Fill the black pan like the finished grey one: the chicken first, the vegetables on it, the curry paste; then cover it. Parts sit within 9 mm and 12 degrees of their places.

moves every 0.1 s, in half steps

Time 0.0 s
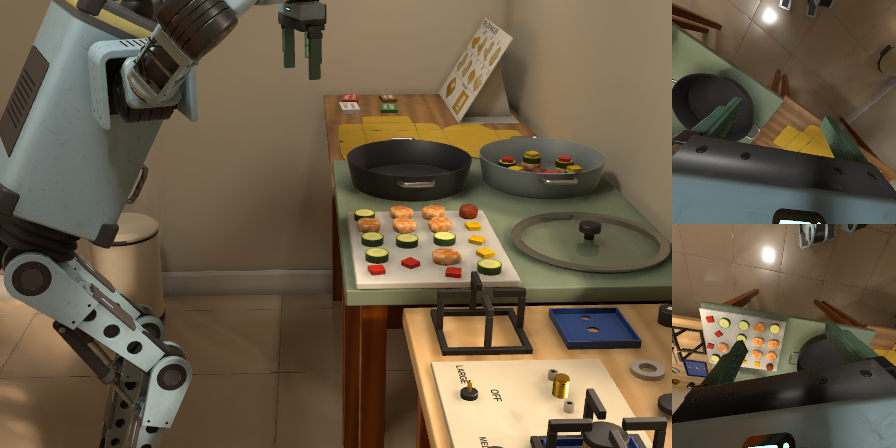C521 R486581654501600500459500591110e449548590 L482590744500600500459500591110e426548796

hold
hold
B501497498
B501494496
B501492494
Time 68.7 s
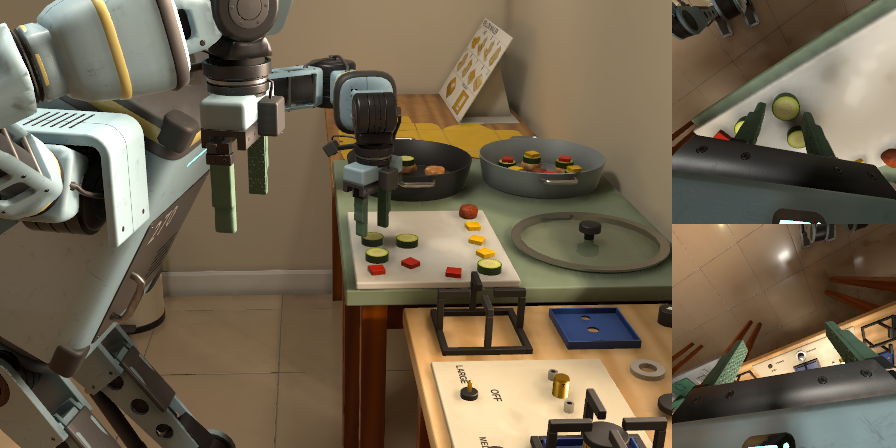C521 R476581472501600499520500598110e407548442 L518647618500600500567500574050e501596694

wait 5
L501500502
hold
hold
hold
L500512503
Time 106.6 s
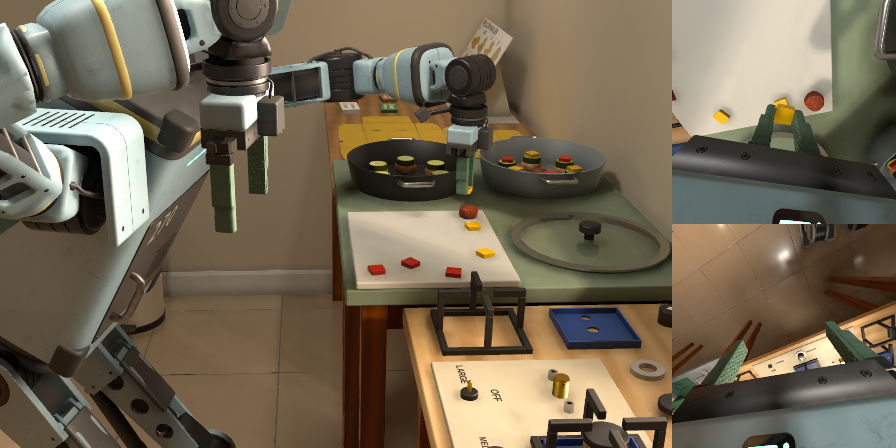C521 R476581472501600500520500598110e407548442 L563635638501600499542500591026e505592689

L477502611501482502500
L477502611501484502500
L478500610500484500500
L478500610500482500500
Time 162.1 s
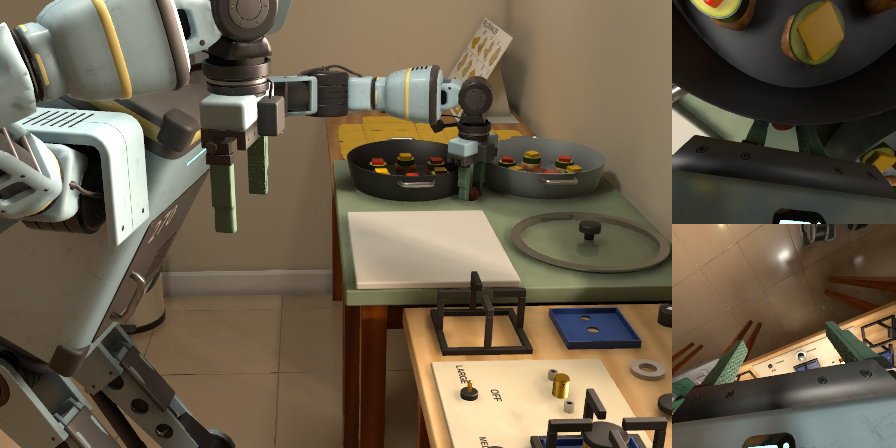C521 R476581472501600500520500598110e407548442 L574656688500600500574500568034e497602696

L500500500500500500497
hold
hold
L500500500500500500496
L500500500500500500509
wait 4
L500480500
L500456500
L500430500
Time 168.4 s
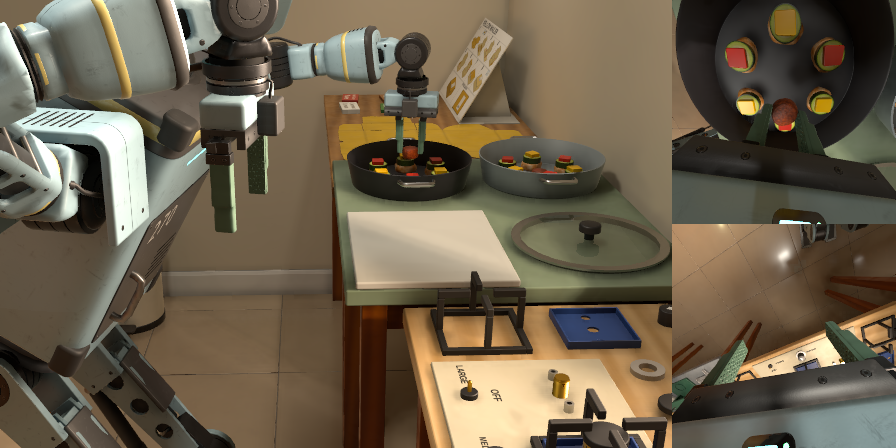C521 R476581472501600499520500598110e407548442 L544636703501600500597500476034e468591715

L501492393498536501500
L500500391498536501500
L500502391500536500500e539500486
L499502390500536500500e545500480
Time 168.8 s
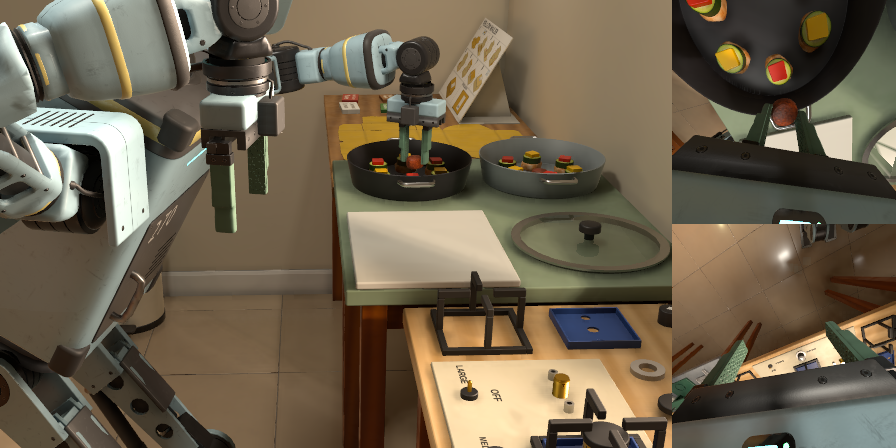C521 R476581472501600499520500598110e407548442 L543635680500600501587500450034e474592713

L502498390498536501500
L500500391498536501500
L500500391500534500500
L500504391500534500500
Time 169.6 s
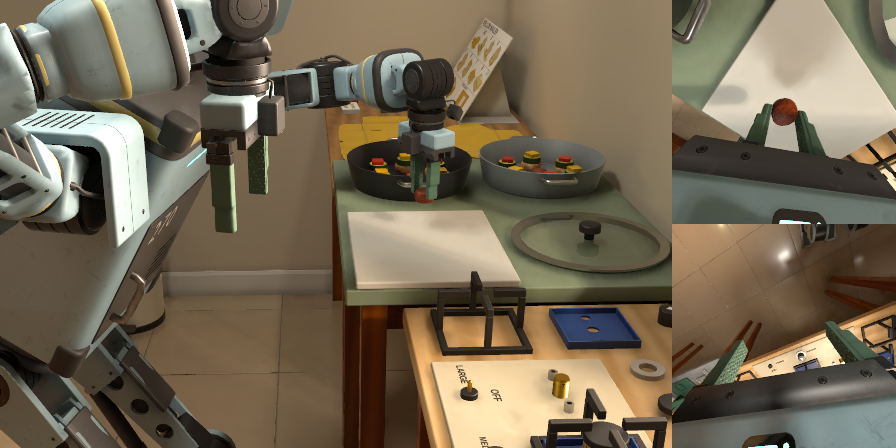C521 R476581472501600499520500598110e408548442 L543637633500600500549500413034e499597695

L499534414500524500500e544516448
L499538441500514500500e527512466
L500536470499506498500
L499524488
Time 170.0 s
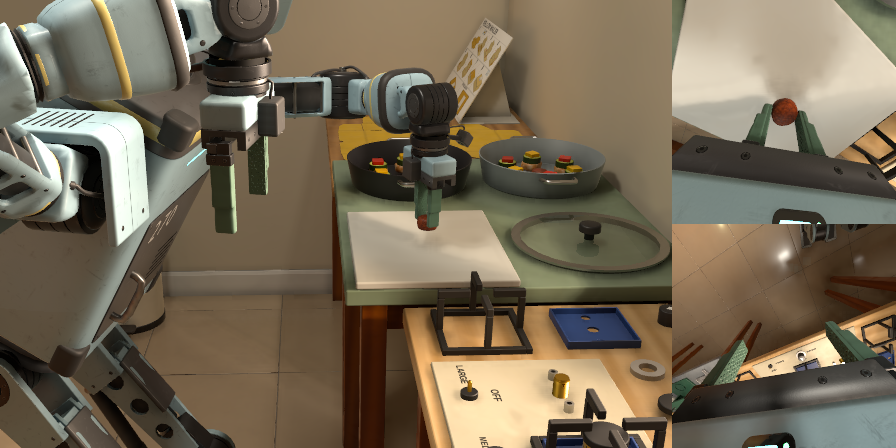C521 R476582472501600500520500598110e407548442 L543645619500600500538500407034e506601687

L500506497
hold
hold
hold
L503514500501500502500
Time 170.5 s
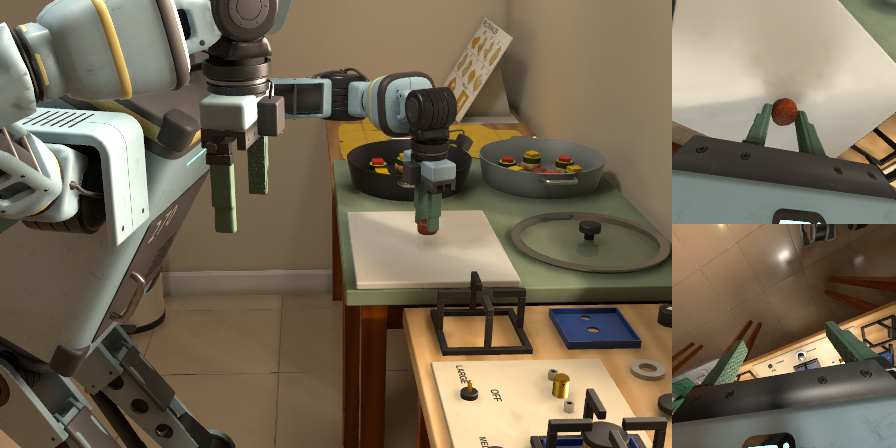C521 R476581472501600500520500598110e407548442 L543646619501600500538499407034e506601687

L504530502
L504532502
L501526502
L500516500
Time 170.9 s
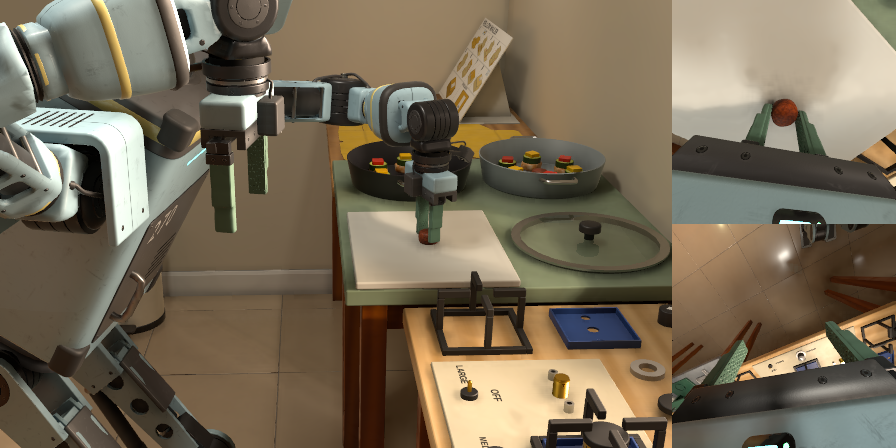C521 R476581472501600500520500598110e407548442 L544651619500600500538500407035e506603686

L500512500500500500510
L500508500
hold
hold
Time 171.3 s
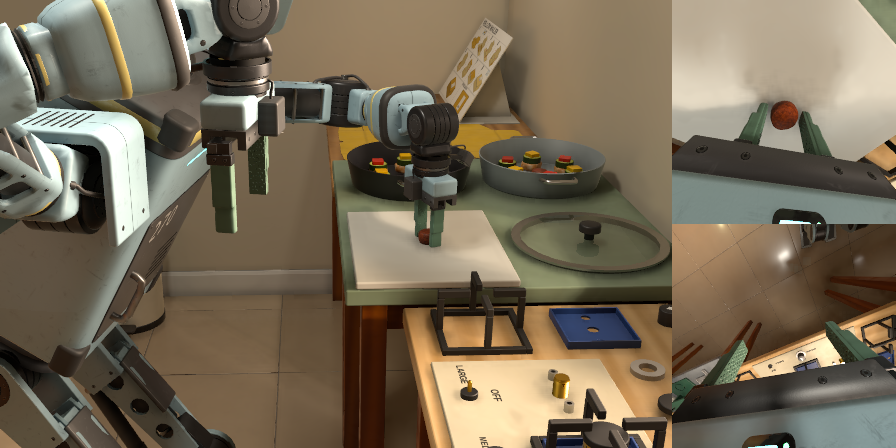C521 R476581472501600500520500598110e407548442 L544653619500600500538500407045e506604686

hold
L501498502502502493500
L501498502505502486500
L502500503509500479500
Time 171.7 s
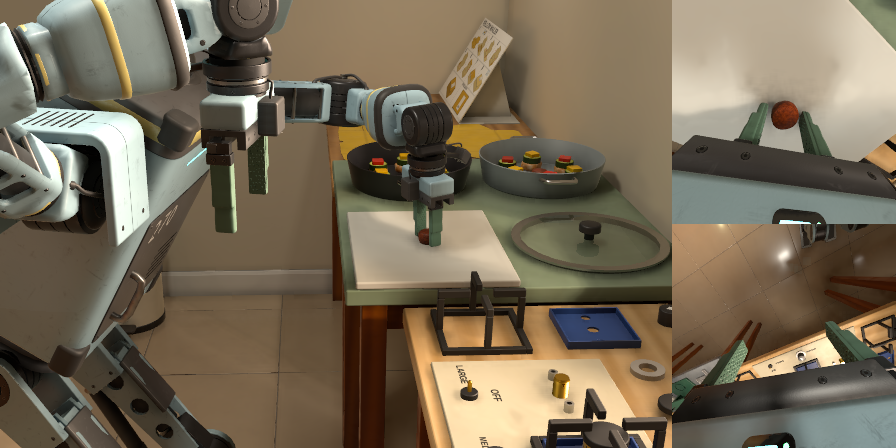C521 R476581472501600500520500598110e407548442 L544652619507600503537500407045e506604687

L504500502513498471500
L506500501515500467500
L506498501514500468500
L504498502514500468500
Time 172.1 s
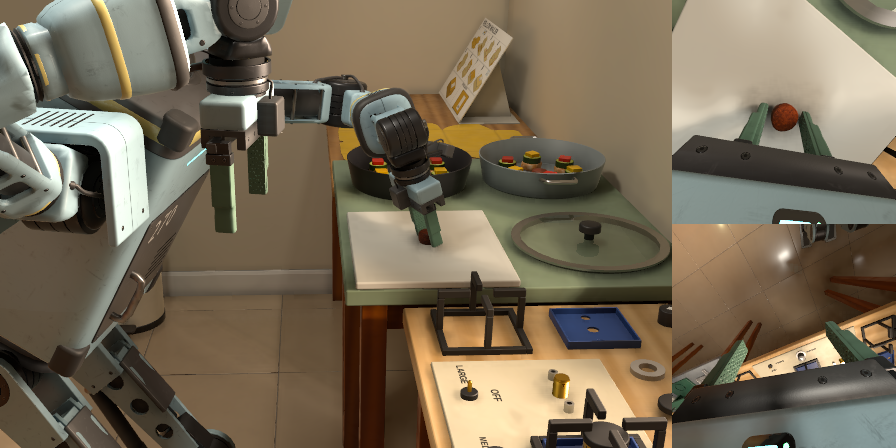C521 R476581472501600500520500598110e407548442 L545652620531594513538500407045e506604687

L504498502514500468500
L504498502514500468500
L504498502512500466500
L504500502514500468500
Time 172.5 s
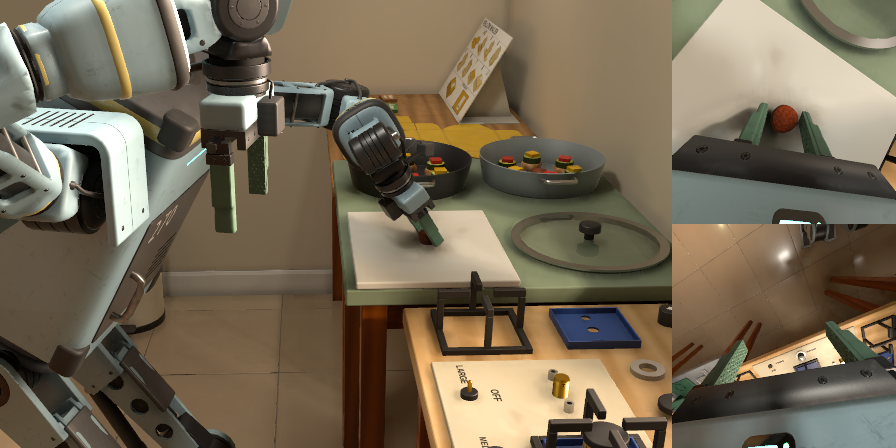C521 R476581472501600500520500598110e407548442 L546652620553582521538500407045e506606686

L504498502515500469500
L503498500511500475500
L502500499507500480500
L500500500505500489500
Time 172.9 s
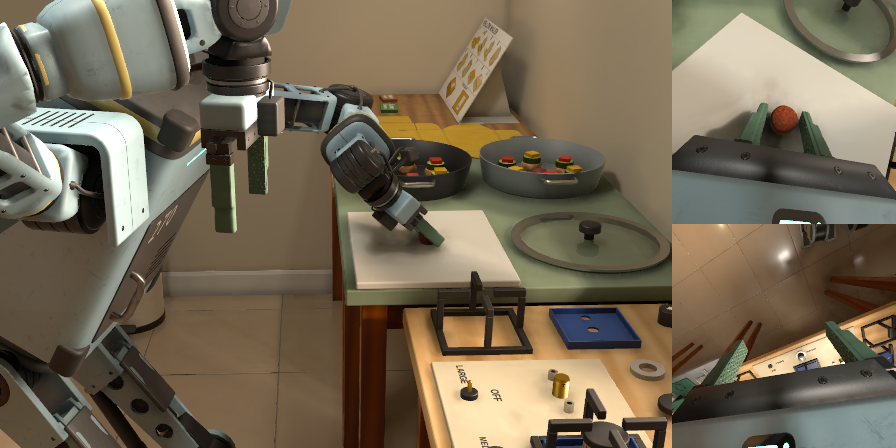C521 R476581472501600500520500598110e407548442 L546652620566570527538500407045e508608683

L500500500
hold
hold
L502500499500500500497
L502500499500500500496
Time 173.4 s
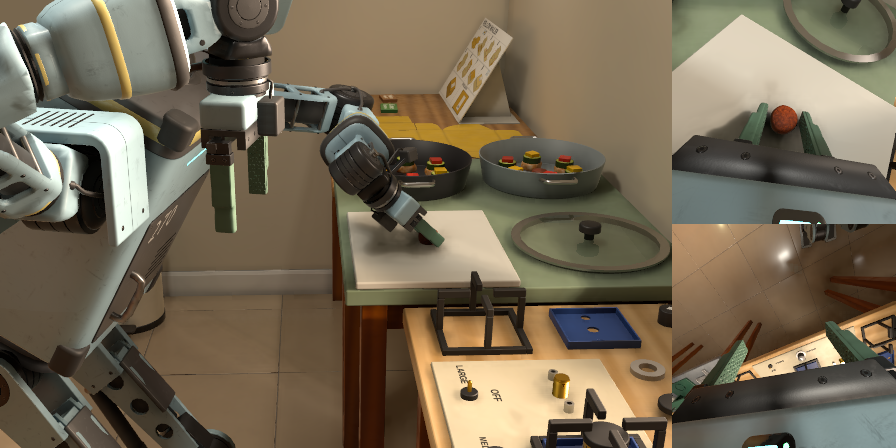C521 R476581472501600500520500598110e407548442 L546651620566570527538500407042e508608682

L500500497
L502500499500500500497
L500500500
L500500500500500500497
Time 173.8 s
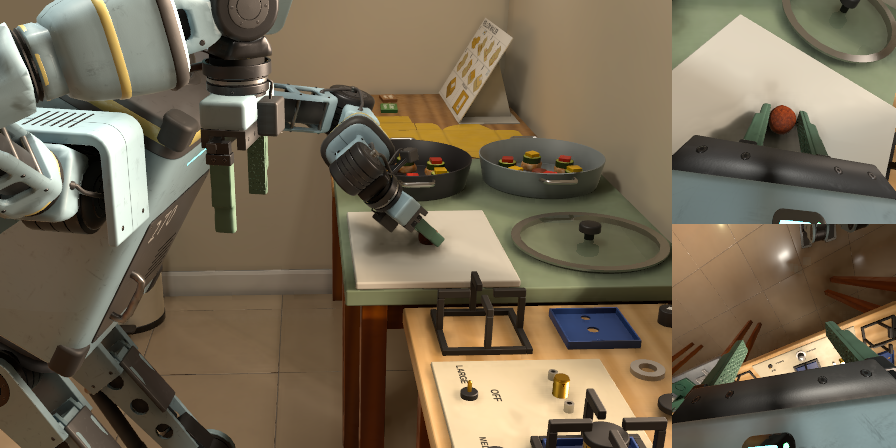C521 R476581472501600500520500598110e407548442 L547651620566570527538500407038e508608682

hold
L500500500500500500497
hold
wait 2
L500494500
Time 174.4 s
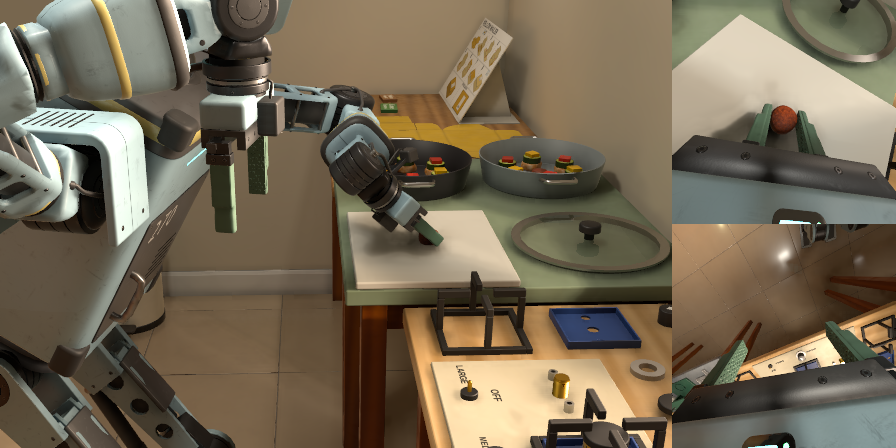C521 R476581472501600500520500598110e407548442 L546651620566570527538500407034e508608682

L500490500e503488500
L500486500498500507500
L500488500493500515500
L498492501489500525500
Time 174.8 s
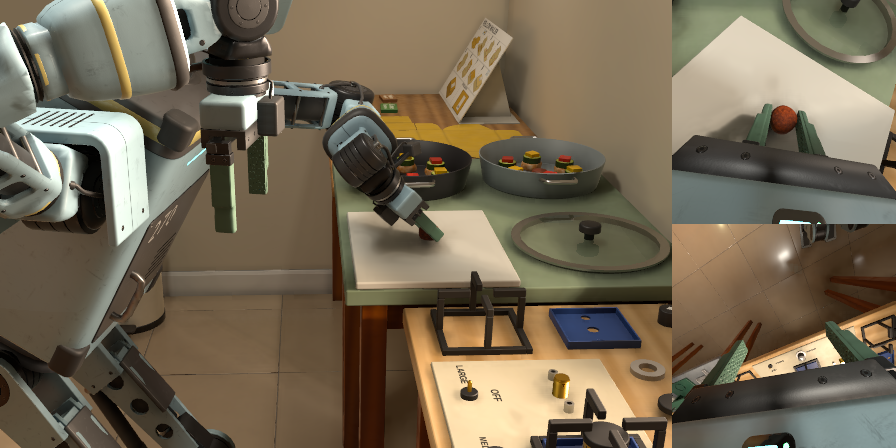C521 R476581472501600500520500598110e407548442 L546649620563573526538500407034e508606683

L498494501486500532500
L499496498486500535500
L499500498484500536500
L499500498484500536500
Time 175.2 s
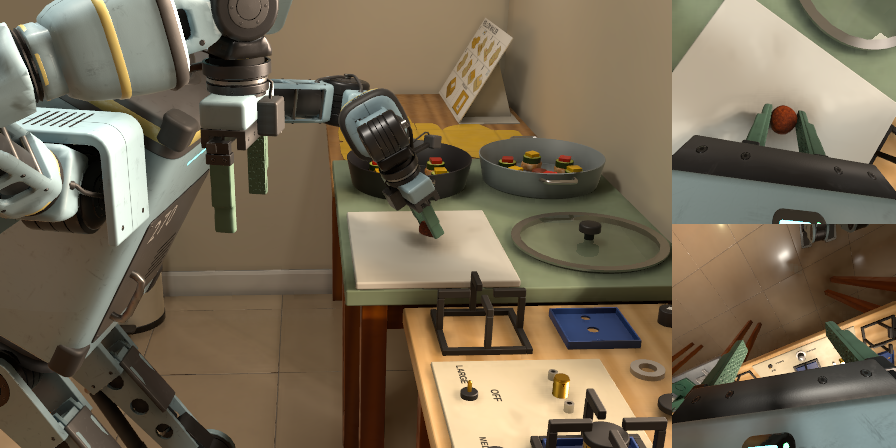C521 R476581472501600500520500598110e407548442 L546648620542589517538500407034e507603686

L497498500485500533500
L497500500485500533500
L497500500486500535500
L499500498486500535500
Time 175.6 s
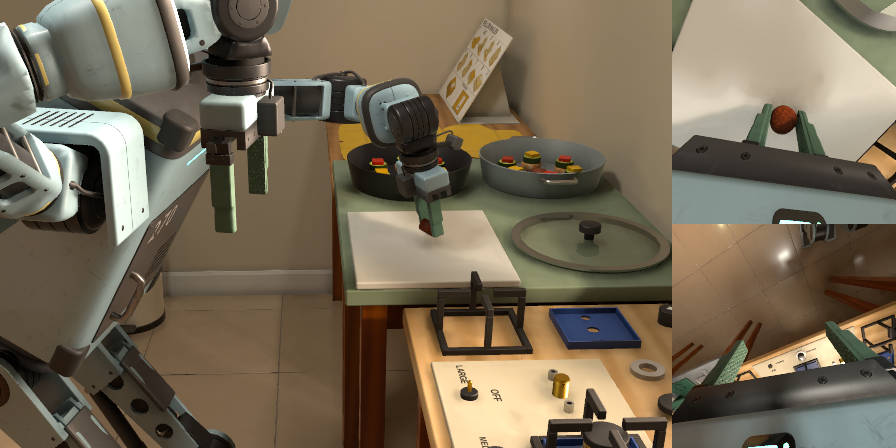C521 R476581472501600500520500598110e407548442 L546648620517598507538500407034e506602687

L499502498486500535500
L497502500486500535500
L497502500486500535500
L497502500485500533500
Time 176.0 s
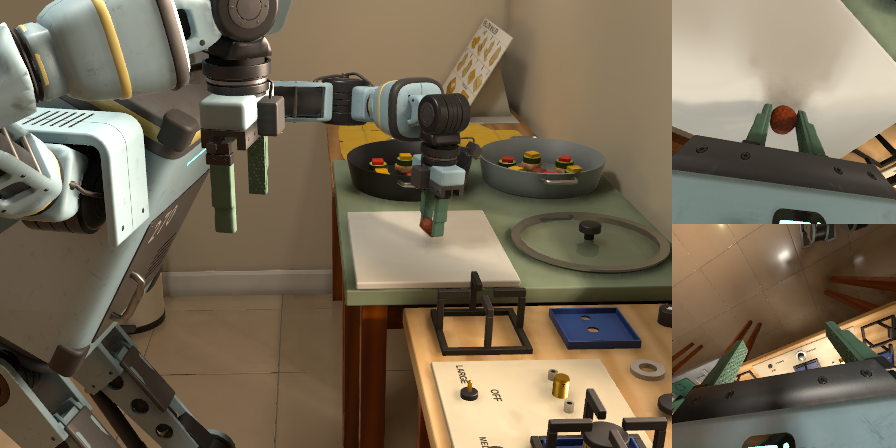C521 R476581472501600500520500598110e407548442 L545648620491599496538500407034e507603685

L496502498485500533500
L497502500486500535500
L499502498486500535500e511504482
L496504498486500535500
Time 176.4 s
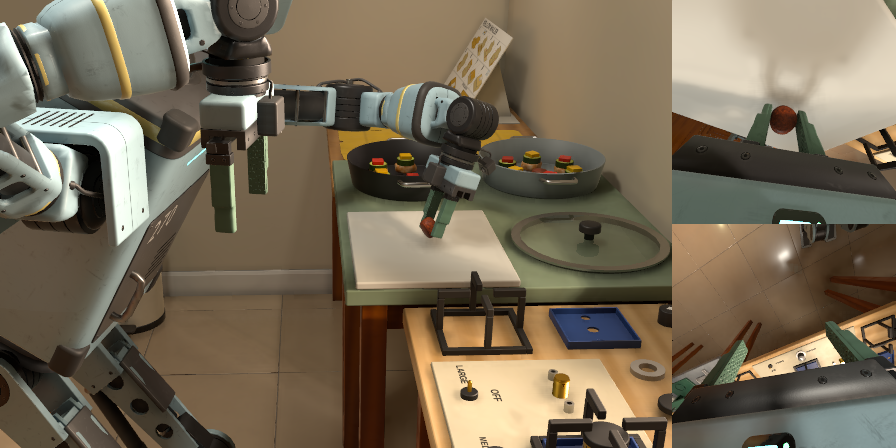C521 R476581472501600500520500598110e407548442 L545649619465593486538500407034e509605682

L496502498486500535500
L497504500486500535500
L499504498486500532500e514502475
L497506500490500527500
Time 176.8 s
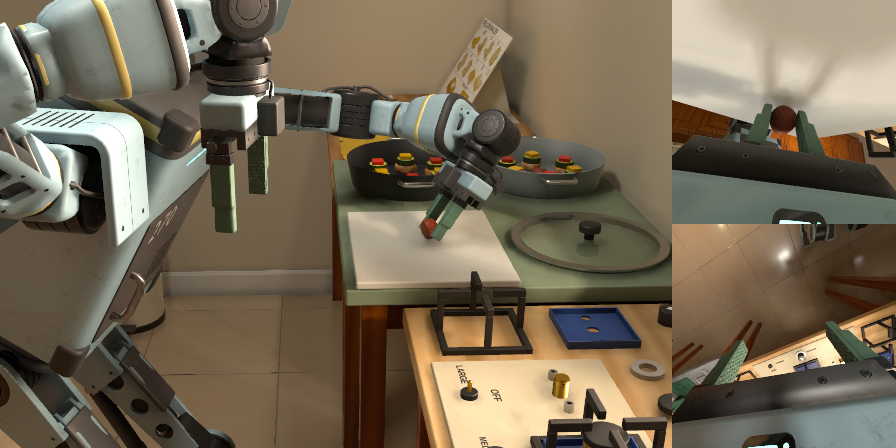C521 R476581472501600499520500598110e407548442 L544650619443578476538500407034e512607676

L499504498491500519500e510496483
L498506501495500511500
L500506500e503492498
Le502496499
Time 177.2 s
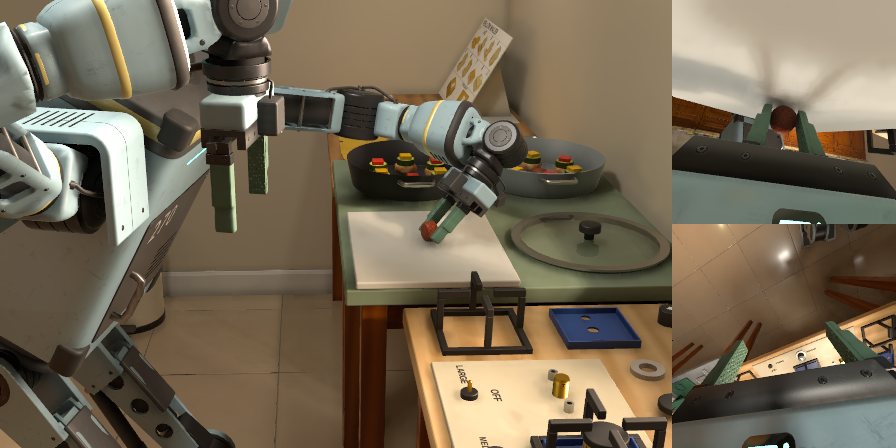C521 R476581472501600499520500598110e407548442 L544651619435572474538500407034e513607674

L500502500500500500509
hold
hold
hold
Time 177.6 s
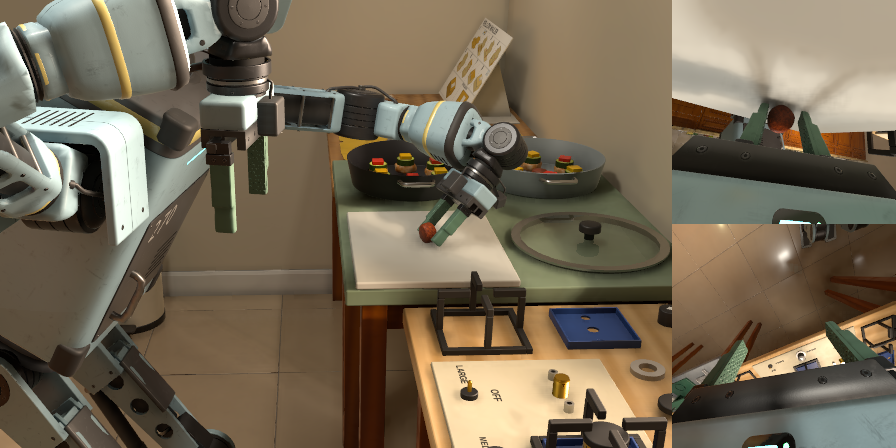C521 R476581472501600500520500598110e407548442 L544651619435572474538500407043e513607674

hold
hold
hold
hold
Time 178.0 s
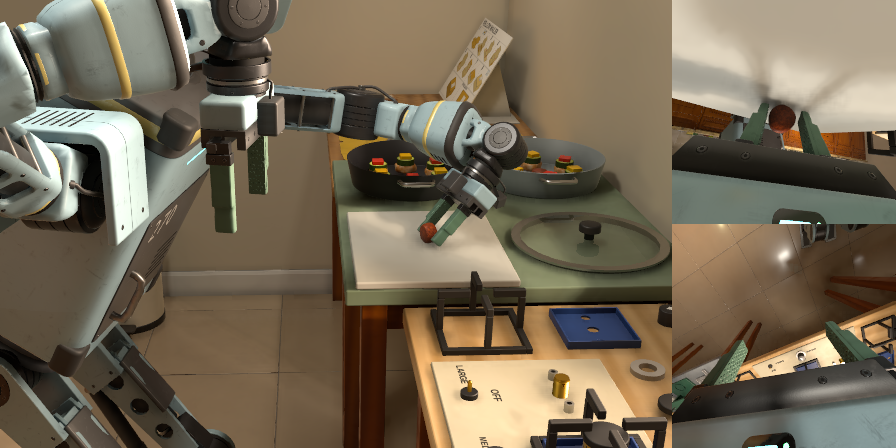C521 R476581472501600500520500598110e407548442 L544651619435572474538500407043e513607674

hold
hold
hold
hold
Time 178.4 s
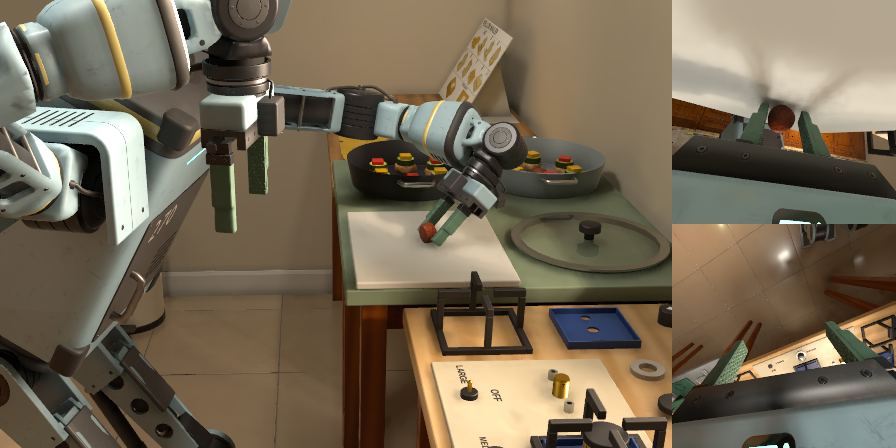C521 R476581472501600500520500598110e407548442 L544651619435572474538500407043e513607674

L500500500504500492504
L502500499507500482500
L503500500510500473500
L501500502514500468500
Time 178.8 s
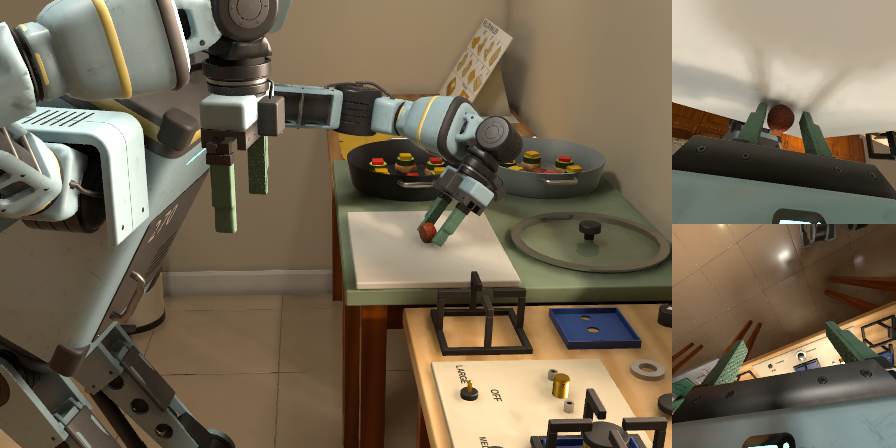C521 R476581472501600500520500598110e407548442 L544651619444580477538500407047e512605677

L501498502514500465500
L501500502514500465500e485476531
L501500502514500465500
L500500500515500467500
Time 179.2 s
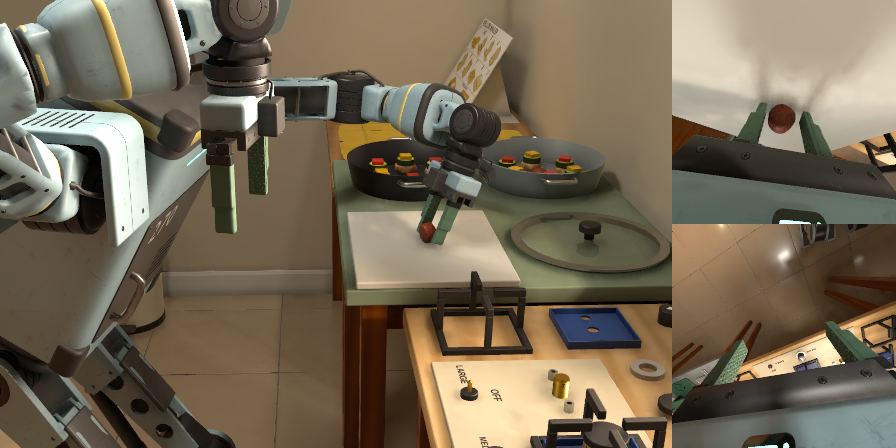C521 R476582472501600500520500598110e407548442 L544651619468594487538500407047e509600683

L500498500515500467500
L503500500514500465500
L501500502514500465500
L501500502514500465500
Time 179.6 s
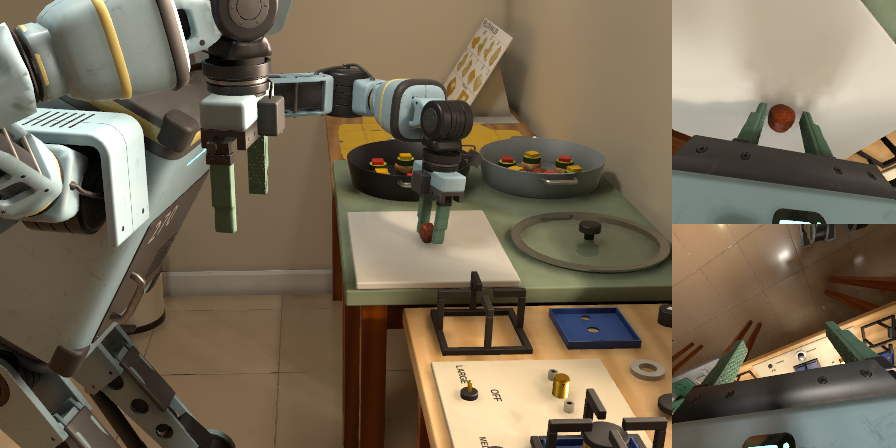C521 R476581472501600500520500598110e407548442 L544651619493600497538500407047e507598686

L501500502514500465500
L500500500514500465500
L500498500515500467500
L501500502515500467500
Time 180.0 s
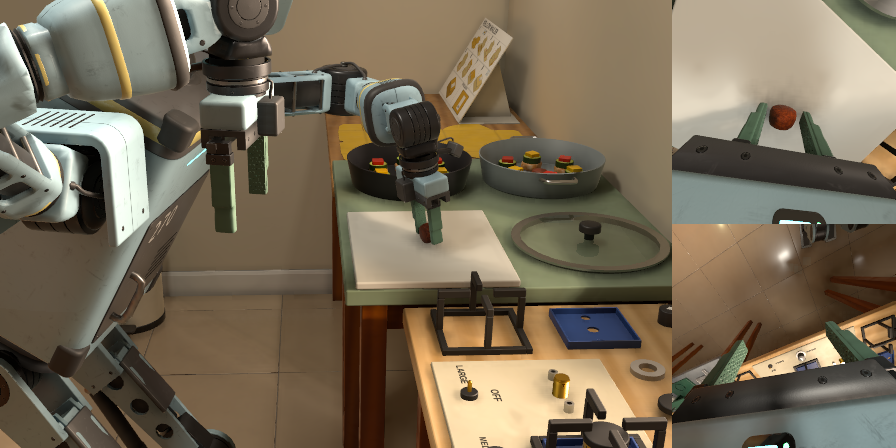C521 R476581472501600500520500598110e407548442 L544651619519598508538500407047e506598687

L501500502514500465500
L500500500514500465500
L500500500514500465500
L500502500515500467500e511504485
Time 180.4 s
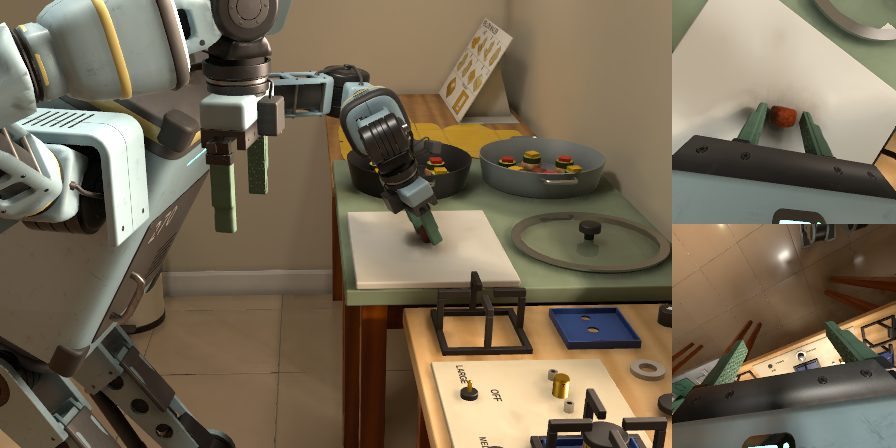C521 R476581472501600500520500598110e407548442 L545651619544588518538499407047e507599686

L501500502515500467500
L503498500514500465500
L500500500512500472500
L500500500509500481500
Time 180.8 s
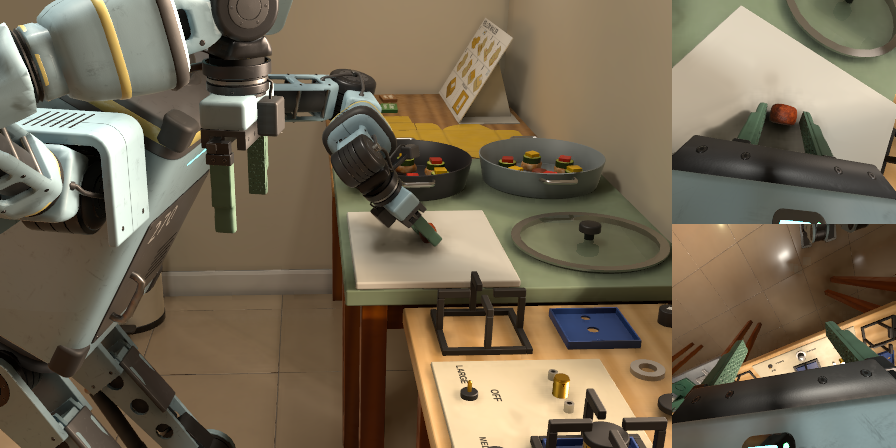C521 R476581472501600500520500598110e407548442 L545651620562574525538499407047e509601682

L500500500505500489500
hold
hold
L498502501501498502497
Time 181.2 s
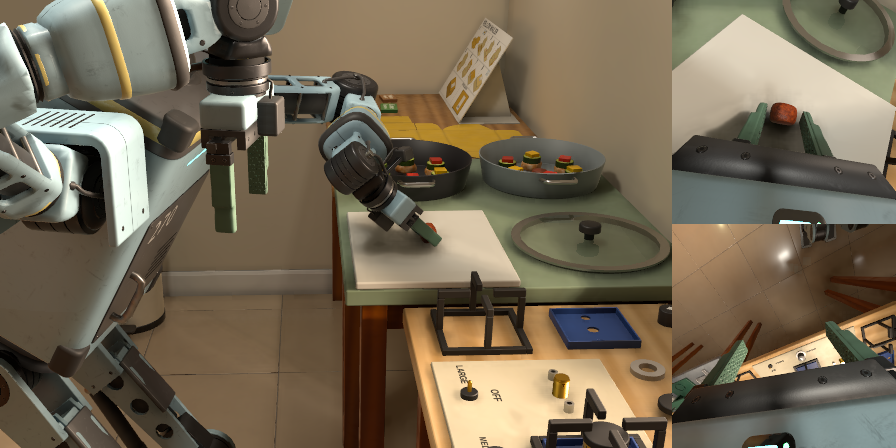C521 R476581472501600500520500598110e407548442 L545651620567569527538499407047e510602681

hold
L498502501501500502497
hold
L500500500500500500497
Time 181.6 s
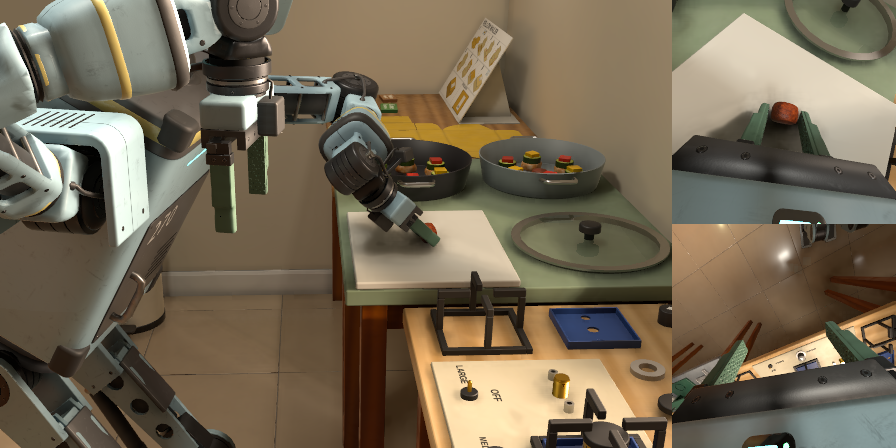C521 R476581472501600500520500598110e407548442 L544651620566569528538501408041e510602681

hold
L500500500500500500497
hold
L500500500500500500497
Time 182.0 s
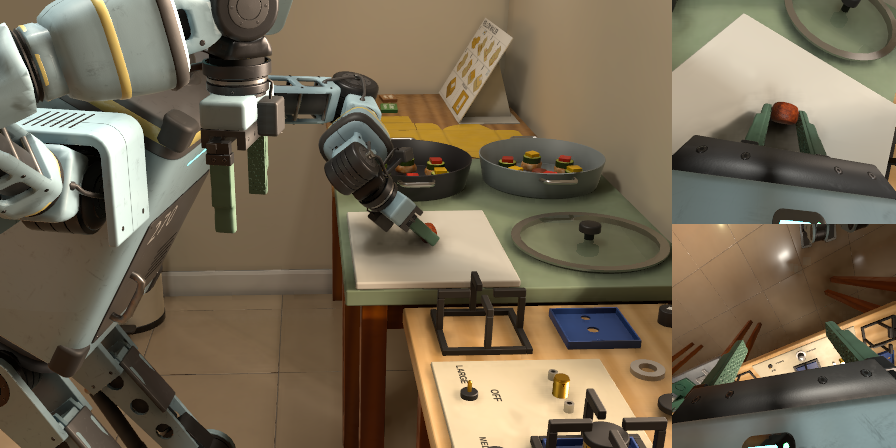C521 R476581472501600500520500598110e407548442 L544651620566569528538501408035e510602681

hold
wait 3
L500496500
L502492499498500501500
L500490497496500508500
